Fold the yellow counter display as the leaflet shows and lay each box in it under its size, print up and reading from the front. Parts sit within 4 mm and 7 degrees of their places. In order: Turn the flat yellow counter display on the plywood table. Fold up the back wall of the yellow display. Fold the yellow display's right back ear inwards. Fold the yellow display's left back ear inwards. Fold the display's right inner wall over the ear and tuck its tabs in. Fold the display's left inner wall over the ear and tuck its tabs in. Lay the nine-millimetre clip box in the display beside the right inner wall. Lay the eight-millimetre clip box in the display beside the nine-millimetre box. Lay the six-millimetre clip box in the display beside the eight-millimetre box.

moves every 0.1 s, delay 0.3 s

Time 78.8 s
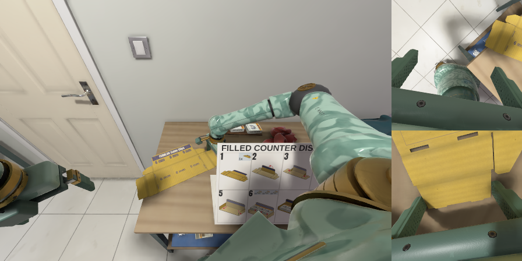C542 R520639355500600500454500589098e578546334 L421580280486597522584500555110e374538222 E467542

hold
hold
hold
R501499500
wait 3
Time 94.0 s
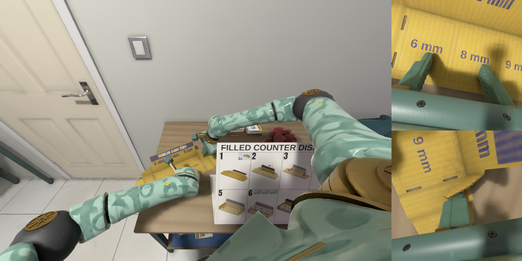C541 R507636355473596506459483590000e582549333 L476637327473580553589501545070e429578263 E467542

R483501501
R486500505
R492498505
R497494502
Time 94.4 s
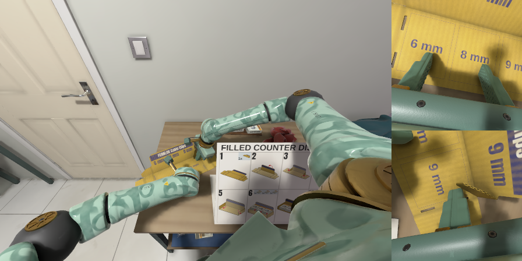C541 R498636350474596506459484590000e575550335 L476637327473580553589501545070e429578263 E467542

R501484500
R501475499
R498468499497499498500
R494466500495498495500
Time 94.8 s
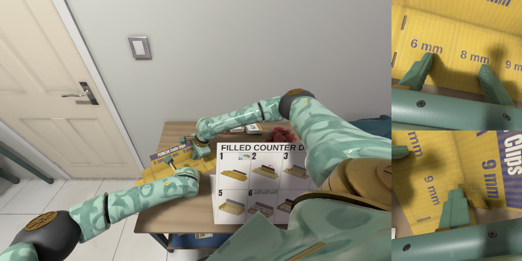C541 R495634351474596505459484590000e574549336 L476637327473580553589501545070e429578263 E467542

R494478501
R497492501498499498500
hold
R500500500
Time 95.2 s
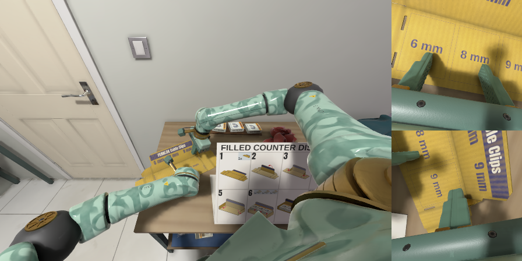C541 R494621351477597502457488589000e573543337 L476637327473580553589501545070e430578263 E467542

hold
hold
R493492504499500500540
R486485508499500499540
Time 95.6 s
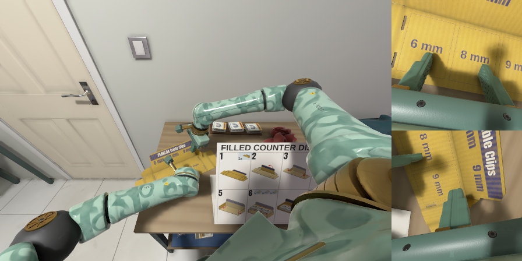C541 R494620350478598500456490589000e573543337 L476637327473580553589501545070e429578263 E467542

R479487513498500498540e473491507
R476495517496499497519
R476502517496499497500
R481507514497499497500
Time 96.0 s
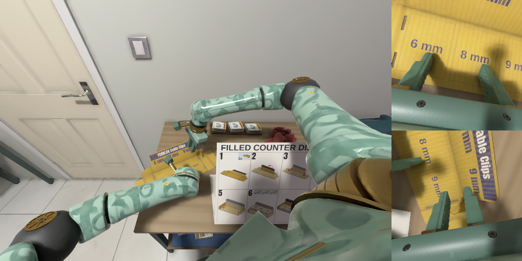C541 R490616352479598499456491589046e567541338 L476637327473580553589501545070e429578263 E467542

R489516508
R496524502
R502526494500500500500
R506524487
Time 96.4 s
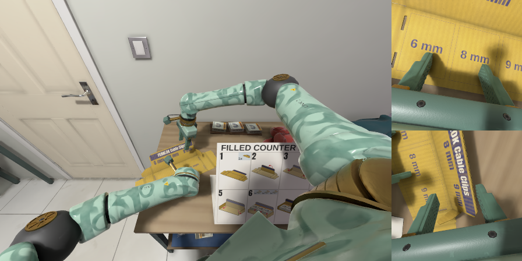C541 R482618359483598494455498589055e555543340 L476637327473581553589501545070e430578263 E467542

R509523482
R510521481
R507515487
R503506495
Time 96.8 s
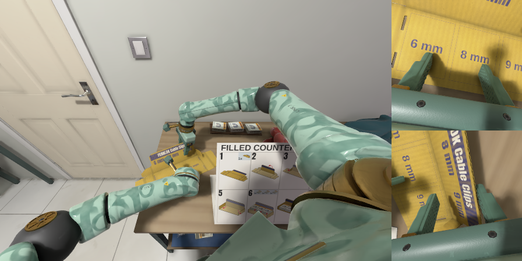C541 R482628355483598494455498589056e556547340 L476637327473581553589500545070e430578263 E467542

hold
hold
R500500501500500500460 L498506501500500499460
R500500501500500500460 L498506501500500499460
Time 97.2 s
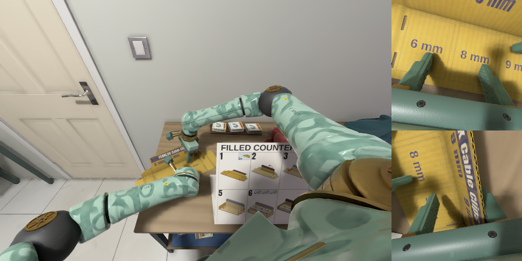C541 R485633351483598494455498589056e558549339 L476637327473580553589501545070e429578263 E467542

R499500501500500500460 L499506501500500499460
R500500500499500500477 L500506501500500499467
hold
R500500500500500500500 L500506500499500499500
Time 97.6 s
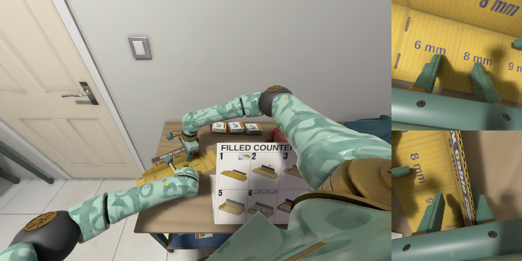C541 R485632351483598494455498589023e558549339 L476637327472580553589501546033e429578263 E467542

L500503500
R500501500 L498493498497500496500e491493501
L495482496496501494500e483487501
L488475496495501493500
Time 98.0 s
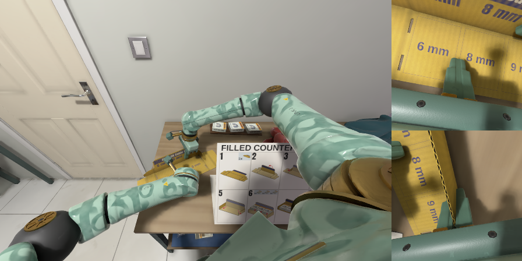C541 R485632351483598494455498589001e558549339 L476637327473580553589500545000e429578263 E467542

R500498500 L482475494493501492500
R500483500 L472466494491501491500
R500467500 L463454495489501490500
R500460500e506477501 L458450495488501490500
